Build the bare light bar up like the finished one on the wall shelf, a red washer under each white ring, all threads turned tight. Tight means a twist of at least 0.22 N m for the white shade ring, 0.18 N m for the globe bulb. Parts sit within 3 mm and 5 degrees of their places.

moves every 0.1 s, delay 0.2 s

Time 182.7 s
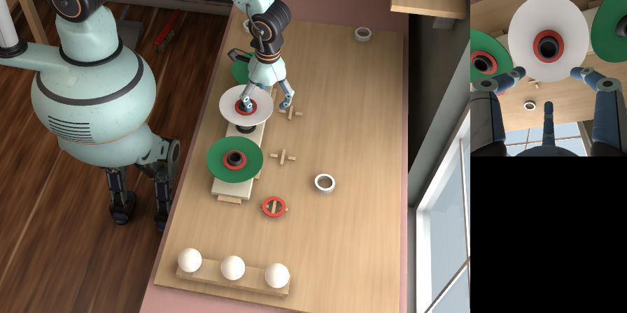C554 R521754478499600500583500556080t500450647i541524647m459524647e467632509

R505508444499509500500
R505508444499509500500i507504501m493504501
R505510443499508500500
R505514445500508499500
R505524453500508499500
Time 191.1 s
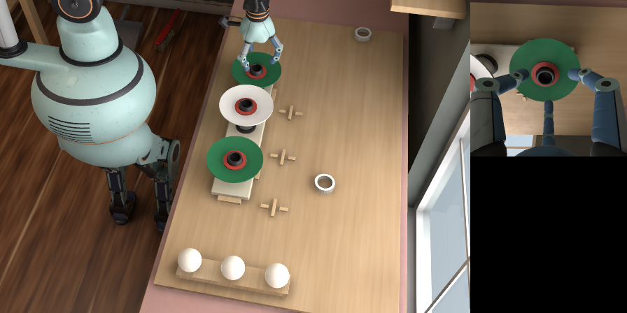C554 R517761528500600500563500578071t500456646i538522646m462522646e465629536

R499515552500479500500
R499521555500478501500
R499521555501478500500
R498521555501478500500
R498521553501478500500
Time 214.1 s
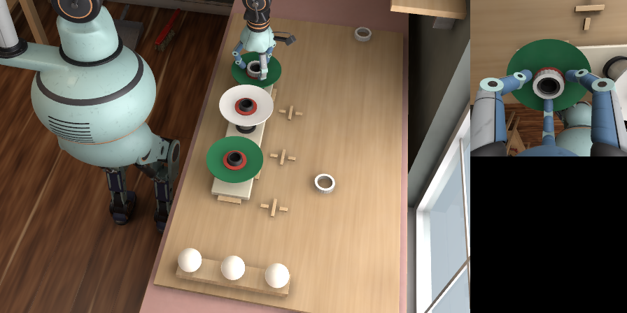C554 R517769525500600500439500421062t500461647i533520646m466519646e471634534

R500500500500445500500
R500500500500445500500
R500500500500444500500
R500500500500444500500
R500500500500443500500
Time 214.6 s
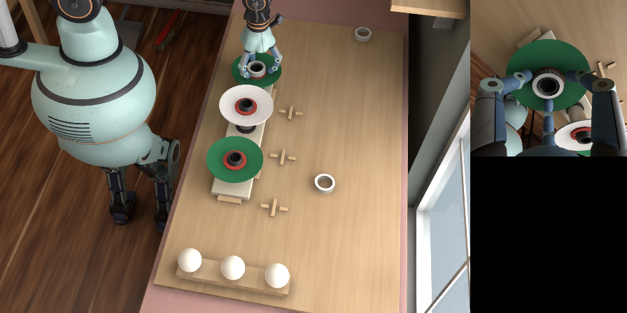C554 R517769525500600500529500404062t500461647i533520646m466519646e471634534

R500500500500444500500
R500500500499445500500
R500500500499444500500
R500500500500447500500
R500500500500468500500
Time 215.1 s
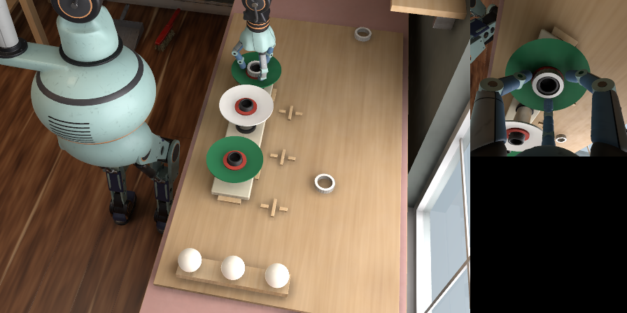C554 R517769525500600500599500488062t500461647i533520646m466519646e471634534

R500500500500489500500
R500500500500498500500
hold
Rt500505500i496497500m504498500
R500500500500501500500
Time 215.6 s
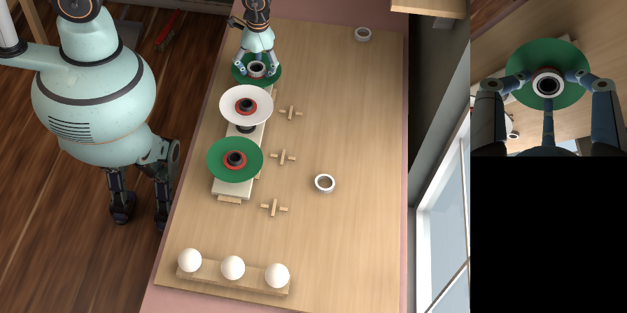C554 R517769525500600500593500538062t500461647i533520646m466519646e471634534

R500500500500504500500t500505500m504498500
R500500500500514500500t500505500i496498500m504498500
R500500500500525500500t500501500i496498500m504498500
R500500500500535500500i501500500m504498500
R500500500500542500500t500512496i486492495m513493495
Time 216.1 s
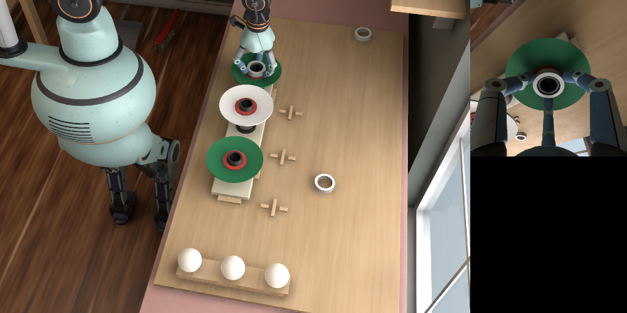C554 R517769525500600500597500524051t500466647i529517646m471516646e471634534

R500500500500545500500t500524491i473485487m526485487
R500500500501544500500t500530487i466482481m531480481
R500500500501544500500t500527488i469483483m529482483
R501500500500542500500t500524490i472484485m527483485
R501499500500535500500t500522491i474485487m525484487
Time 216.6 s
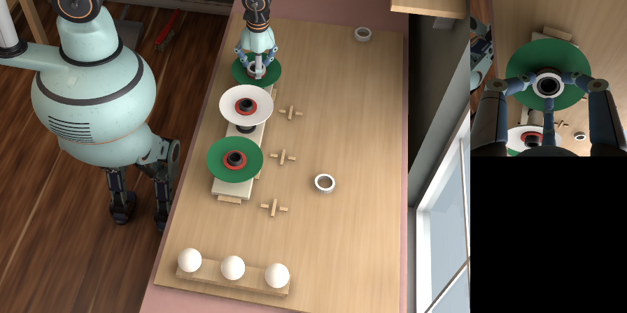C554 R517770525500600500589500455046t500469646i527515646m474516646e471634534

R501499500500526500500t500521492i476486488m524485488
R501500500500521500500t500520492m523485489
R500499500500520499500i477486489
R500499500500520499500m522486489
R501499500500520500500i478487489
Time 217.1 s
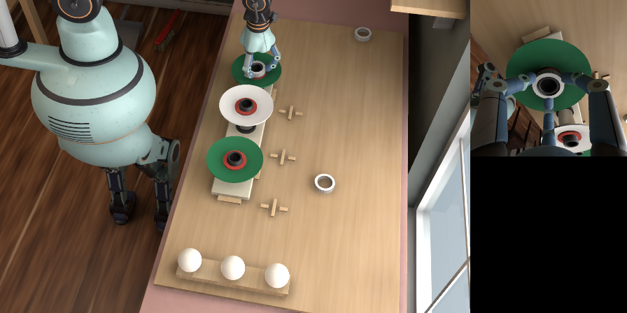C554 R517770525500600500546500411046t500469646i527516646m473515646e471634534

R501499500500520500500
R501499500500520500500
R501499500500520500500
R501499500500519500500
R501499500500520499500
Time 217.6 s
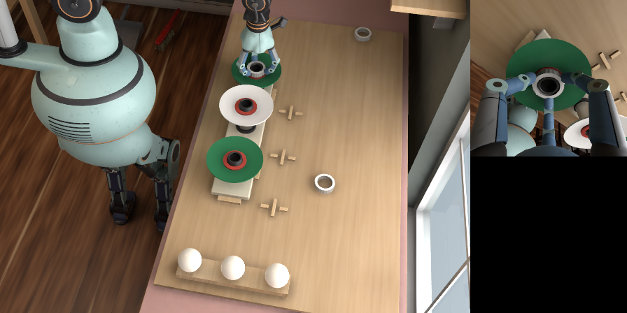C554 R517770525500600500509500400046t500469646i527516646m473515646e471634534

R501499500500520499500
R501499500500520500500
R501499500500520500500
R501499500500520500500
R501499500500519499500t500519493m521484490
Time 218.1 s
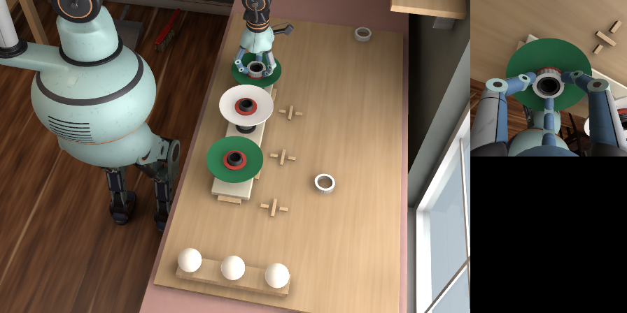C554 R517770525500600500476500403046t500469646i527515646m474516646e471634534

R501499499500515499500
R501499499500510500500i475488489m520482489
R500500500500500500500
Ri474490489m518481489
hold
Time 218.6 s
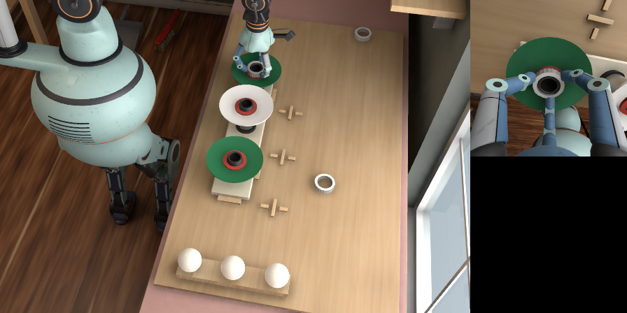C554 R517770525500600500449500414046t500468646i529514646m475517646e471634534

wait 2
Rt500519493i476490490m519484490
Rt500509497i488495496m509491496
Rt500499500i500500501m500500501
Rt500498500i502501500m498501500
Rt500496500i503502500m496502500
Rt500493500i506504500m492503500
Rt500493500i506505500m492503500
Rt500496500i503504500m494502500
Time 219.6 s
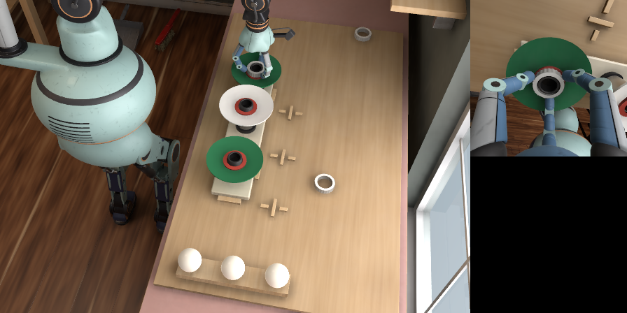C554 R517770525500600500452500412052t500465646i531515646m473518646e471634535

hold
R500496500t500497500i503502500m496502500
R500489499i503502500
R502479495500497500500t500497500
R505469490500493500500
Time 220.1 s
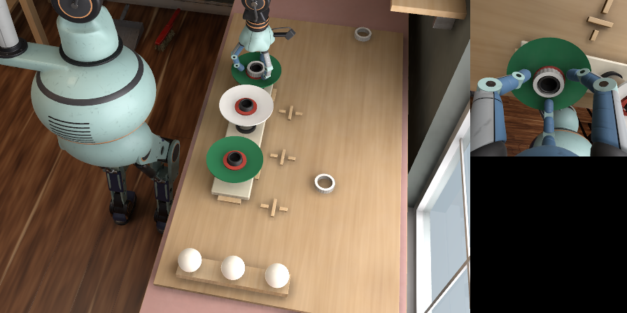C554 R517769525500600500452500412068t500458646i536521646m464521646e470633534

R511469478500485500500
R517477464500476500500
R523490453500468501500
R526502448499464501500
R528508445499462500500
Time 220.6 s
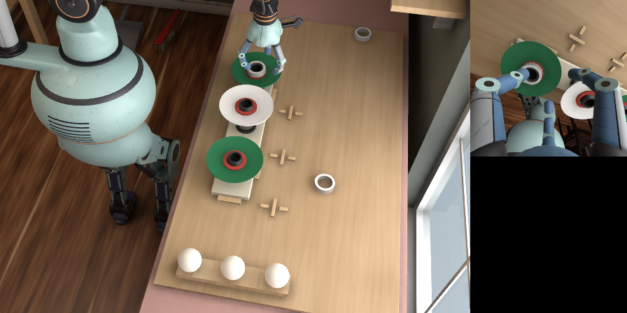C554 R522755513500600500478500402071t500456646i538522646m462522646e465628529

R527509446500463499500
R526509446500462499500
R526509445499462500500
R527509445499462500500
R527509445499462499500
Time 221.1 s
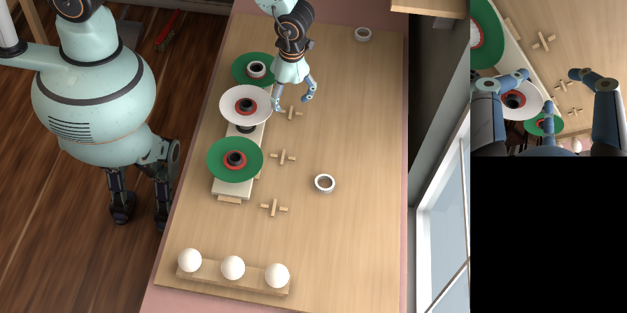C554 R537759484500600501547501412072t500456646i538522646m462522646e476639513

R527509447499462499500
R527509446499462499500
R526513448499464499500
R524519451500466500500
R519526463500473500500
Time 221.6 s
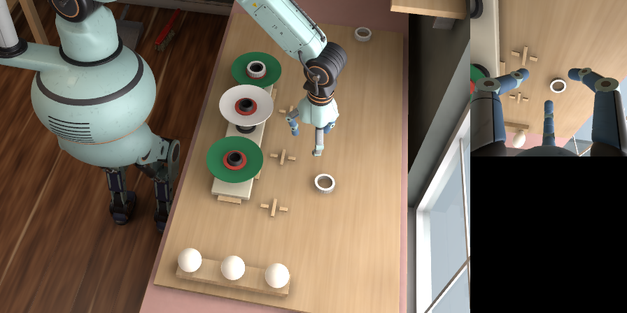C554 R552764454500600500593500464072t500456646i538522646m462522646e485658494

R512532477499484499500
R506528489499492499500
R503519496499497499500
R501509500
R500504501
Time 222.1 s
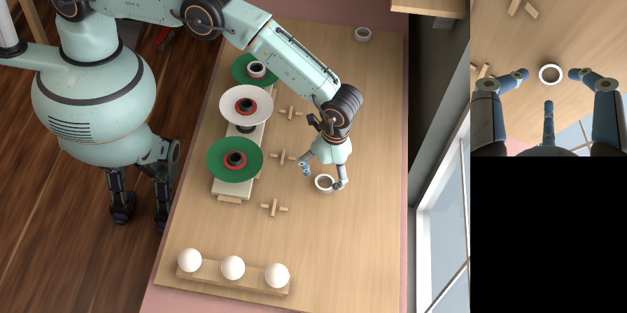C554 R558777439499600501600501498072t500456646i538522646m462522646e490684482

hold
hold
R501500500
R501504500
R502509500500499500500
R503515500
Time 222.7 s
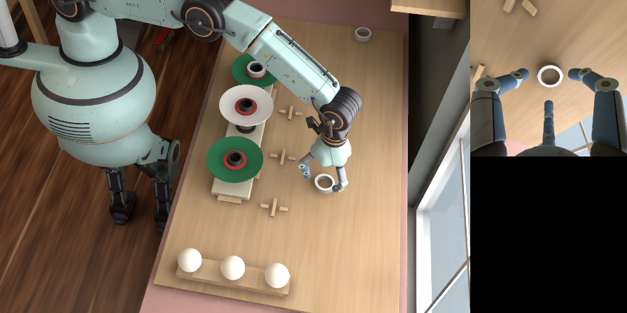C554 R559780439500600500600500498072t500456646i538522646m462522646e490685482

R502519501
R501516501
R501510500
R501504500
hold
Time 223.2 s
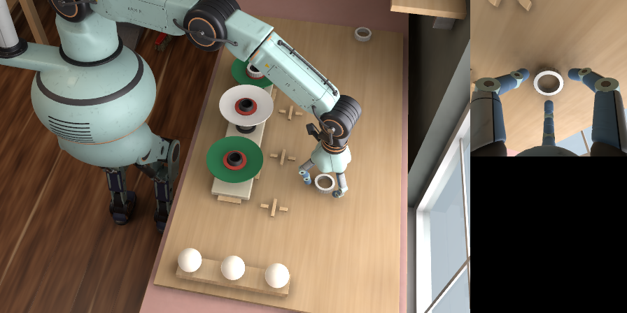C554 R559787439500600500600500499072t500456646i538522646m462522646e491692482

hold
Rt500506500i495497500m505497500
Rt500512500i490494500m510494500
Rt500512500i490494500
Rt500503500i496498500m503498500
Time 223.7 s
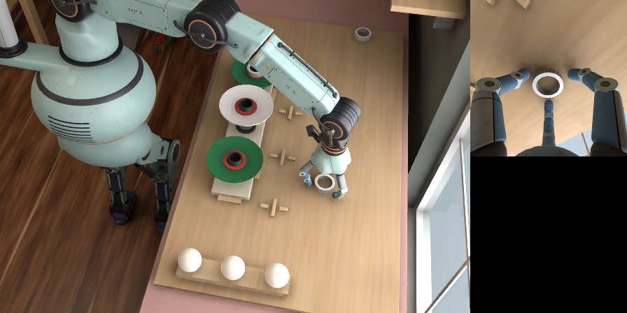C554 R560788439500600500600500499067t500459646i536521646m464521646e491693482

Rt500513496i483491494m516490494
Rt500523491i471483486m529483486
Rt500529487i466480480m535480480
Rt500527488i468481482m533482482
Rt500525489i470482483m531483483
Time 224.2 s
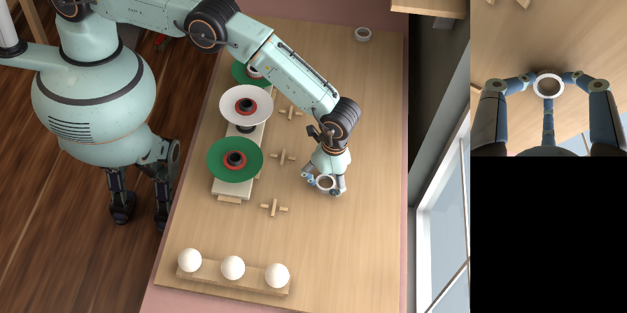C554 R560788439500600500600500499047t500469646i527516646m472516645e491693482

Rt500523490i471483485m530484485
Ri472483485m529484485
R500499500t500522491i473483486m528485486
R500493500
R499485500500499500500
R495473500500494500500
R488464501500488500500
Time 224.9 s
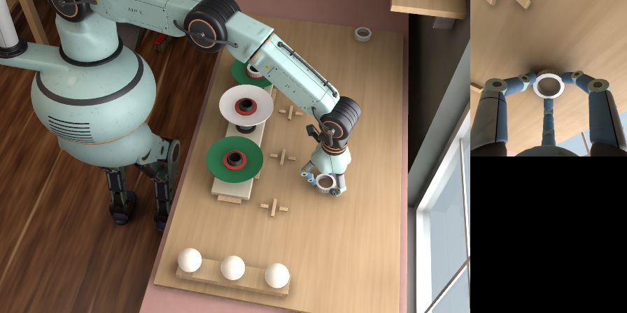C554 R560787439500600500600500499047t500469646i527516646m472516645e491692482

R476461503500475500500
R463465505500463500500t500521491i474484486
R457476505500456501500
R456487505500455501500
R456492505500454501500t500522491i473483486
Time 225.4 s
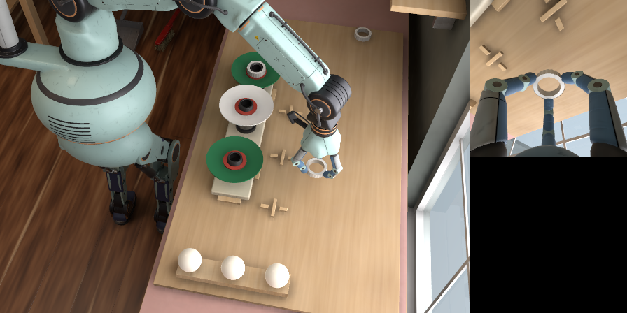C554 R550770441501600500594499535047t500469646i527516646m472516645e485667485

R455493506500453501500
R455493506499454501500
R456493506499454501500
R456493505500454501500
R457494505500454501500
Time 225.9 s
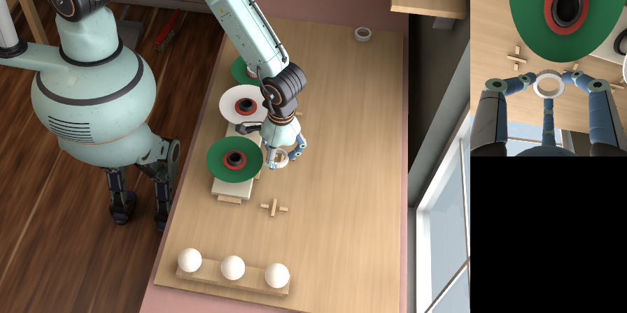C554 R528765444501600500542500591047t500469646i527516646m472516645e474646488

R461495504500459501500
R467497504500466501500
R480503503500478501500
R491507501500489501500
hold
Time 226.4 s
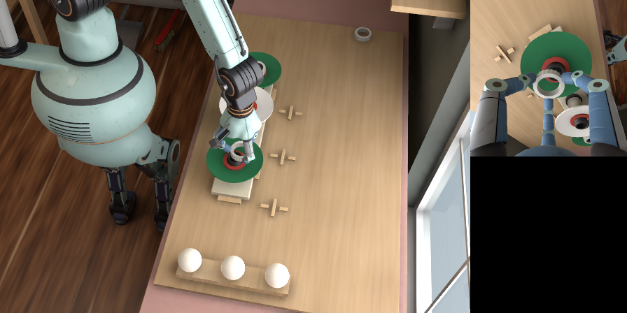C554 R504761447501600500459500591047t500469646i527516646m472516645e463635490

hold
R500500500
hold
R500501500
R500505500
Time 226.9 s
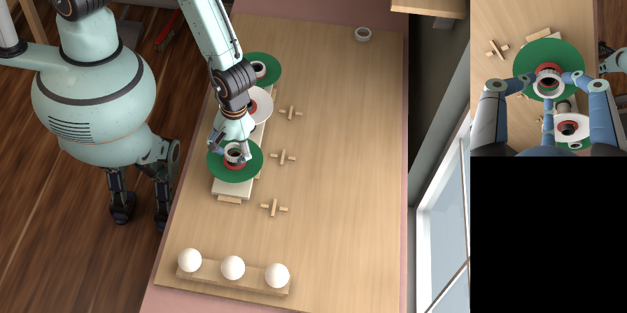C554 R501763447500600500450500587047t500469646i527516646m472516645e463635489

R500509500500501500500
R501510500
R501509500500503500500
R500505500500513499500
R500501500500526499500
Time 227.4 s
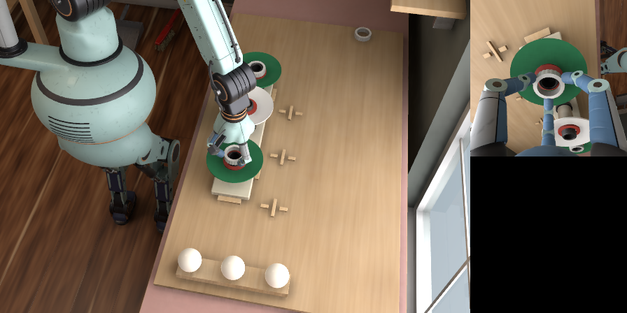C554 R501766447500600500451500587047t500469646i527516646m472516645e464637488

R500501500500541500500
R500501500500552500500
R500500500500557500500
R500501500500558500500
R500501500501558500500
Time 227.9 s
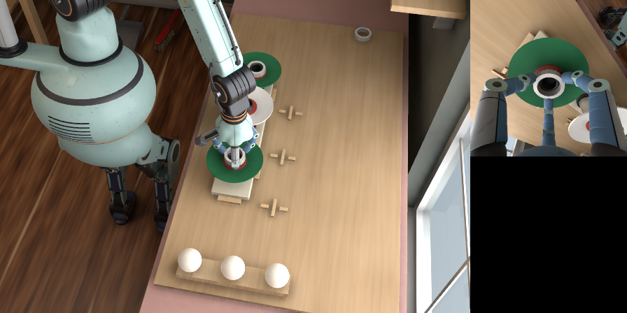C554 R501768447500600500507500600047t500469646i527516646m472516645e465637488

R500500500501558499500
R500501500500558499500
R500501500500558500500
R500500500501558500500
R500501500501558500500
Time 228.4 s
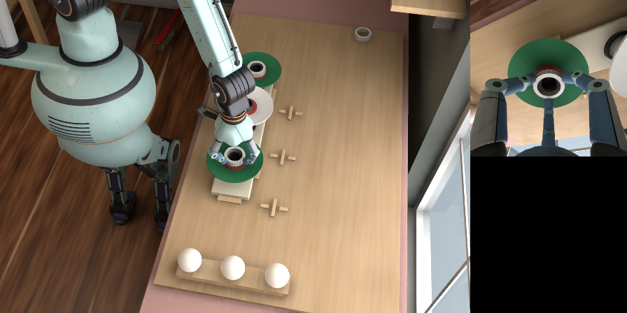C554 R501768447501600500592499540047t500469646i528516646m472516645e465637488

R500501499500558500500
R500500499500558500500
R500501500500558499500
R500501499500558499500
R500500499500559500500
